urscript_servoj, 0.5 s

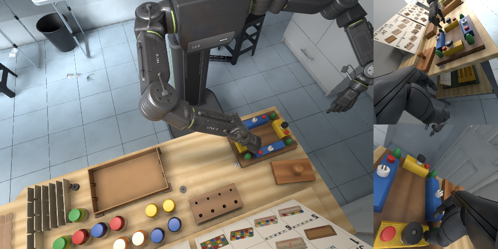R joints 87 17 -120 89 68 -24 27, 505 52 39, 0 0 -100, 48 88 0, 18, tips 13 18 104, 12 60 105, 5 37 62, -8 34 55, -18 32 50. L joints 79 76 -104 72 136 -56 -85, 474 468 74, 0 0 -100, -51 86 0, 26, tips 13 -12 105, 13 -65 105, 5 -37 62, -8 -33 55, -18 -33 50. Torso joints 675. Base. Camera 695 -289 845, -42 14 -90, 33 94 -1
servoj([1.5217, 0.2946, -2.0863, 1.5612, 1.1942, -0.4273, 0.4767]) # right
rq_move(199) # right
set_thumb([0.013, 0.018, 0.104]) # right
set_index([0.012, 0.060, 0.105]) # right
set_middle([0.005, 0.037, 0.062]) # right
set_ring([-0.008, 0.034, 0.055]) # right
set_little([-0.018, 0.032, 0.050]) # right
servoj([1.3840, 1.3263, -1.8131, 1.2485, 2.3797, -0.9776, -1.4874]) # left
rq_move(173) # left
set_thumb([0.013, -0.012, 0.105]) # left
set_index([0.013, -0.065, 0.105]) # left
set_middle([0.005, -0.037, 0.062]) # left
set_ring([-0.008, -0.033, 0.055]) # left
set_little([-0.018, -0.033, 0.050]) # left
set_torso([0.675])
set_base([0.000, 0.000, 0.0000])

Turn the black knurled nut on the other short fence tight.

servoj([1.5012, 0.3650, -2.0578, 1.6792, 1.0312, -0.4765, 0.5991]) # right
set_ring([-0.009, 0.034, 0.055]) # right
set_little([-0.018, 0.032, 0.049]) # right
servoj([1.3864, 1.3289, -1.8132, 1.2552, 2.3760, -0.9760, -1.4829]) # left
set_ring([-0.008, -0.034, 0.056]) # left
set_little([-0.018, -0.033, 0.049]) # left
set_base([0.000, 0.000, 0.0001])
